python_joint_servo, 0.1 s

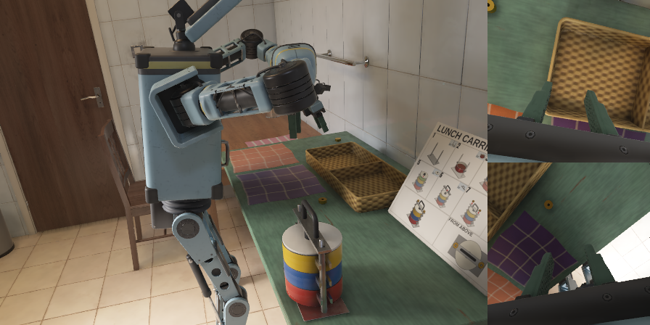R joints 114 56 -93 134 105 -92 -72, 297 -217 1125, -1 -1 -100, -50 -86 1, 45. L joints 117 25 -125 101 81 -55 79, 512 133 1013, 36 0 -93, -1 -100 -1, 48. Torso joints 518. Base. Camera -19 -1318 1482, 12 92 -36, 98 -17 -11
right.servo_j([1.993, 0.973, -1.625, 2.338, 1.828, -1.599, -1.252])
right.gripper.move(0.045)
left.servo_j([2.042, 0.441, -2.188, 1.768, 1.406, -0.968, 1.377])
left.gripper.move(0.048)
torso.move(0.518)
base.move(0.000, 0.000, 0.000)

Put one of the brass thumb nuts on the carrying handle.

right.servo_j([1.993, 0.970, -1.625, 2.337, 1.828, -1.599, -1.250])
left.servo_j([2.028, 0.461, -2.193, 1.742, 1.406, -0.955, 1.338])
